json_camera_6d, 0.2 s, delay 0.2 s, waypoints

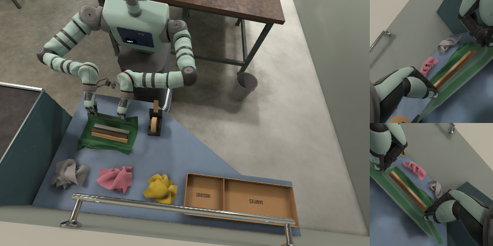R -460 -53 858, -8 61 78, -9 78 -62, 0, tips 13 35 105, 17 41 105, 3 40 106. L -316 -25 862, -14 61 78, 9 -78 62, 0, tips 12 -35 106, 14 -42 105, 4 -39 106. Base. Camera 875, 11 -43 -90
{"right": {"position": [-0.460, -0.053, 0.858], "rotation": [0.992, 0.125, 0.008, -0.093, 0.779, -0.620], "gripper": 0.000, "thumb": [0.013, 0.035, 0.105], "index": [0.017, 0.041, 0.105], "middle": [0.003, 0.040, 0.106]}, "left": {"position": [-0.316, -0.025, 0.862], "rotation": [-0.987, -0.154, -0.051, 0.089, -0.778, 0.623], "gripper": 0.000, "thumb": [0.012, -0.035, 0.106], "index": [0.014, -0.042, 0.105], "middle": [0.004, -0.039, 0.106]}, "base": [0.000, 0.000, 0.000]}

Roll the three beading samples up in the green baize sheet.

{"right": {"position": [-0.461, -0.051, 0.857], "rotation": [0.992, 0.126, 0.009, -0.093, 0.781, -0.618], "gripper": 0.000, "thumb": [0.014, 0.052, 0.099], "index": [0.016, 0.032, 0.102], "middle": [0.004, 0.034, 0.103]}, "left": {"position": [-0.316, -0.023, 0.862], "rotation": [-0.987, -0.153, -0.049, 0.090, -0.779, 0.620], "gripper": 0.000, "thumb": [0.014, -0.054, 0.099], "index": [0.016, -0.030, 0.101], "middle": [0.004, -0.034, 0.103]}, "base": [0.000, 0.000, 0.001]}
